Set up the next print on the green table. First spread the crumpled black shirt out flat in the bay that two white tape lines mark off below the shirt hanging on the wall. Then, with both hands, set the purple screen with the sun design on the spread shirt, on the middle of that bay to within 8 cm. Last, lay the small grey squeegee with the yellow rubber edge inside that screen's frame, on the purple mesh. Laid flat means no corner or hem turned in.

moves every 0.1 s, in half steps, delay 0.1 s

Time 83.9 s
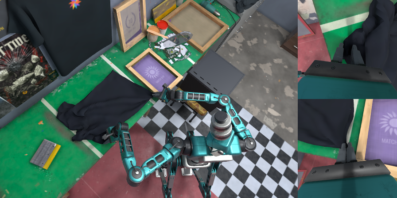C565 R548815402432567530540500592006e659776378 L466826317448583479462500593022e515762261

L500500500500500500490
L501502498500500500492
L501502498500500500494
L500500500
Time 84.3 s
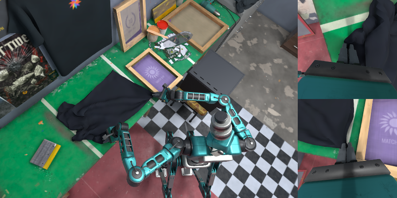C565 R548815402432567530540500592006e659776378 L466826317448583479462500593004e515761260

hold
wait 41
L501462492500498500500
L505422483500494500500
L507408479500494500500
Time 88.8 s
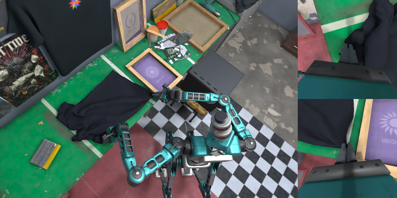C565 R548815402432567530540500592006e659776378 L466820316448583478461500592004e517760258

L507414477500494500500e519492480
L512422466500490500500
L518436451500486500500
L528478438500484500500
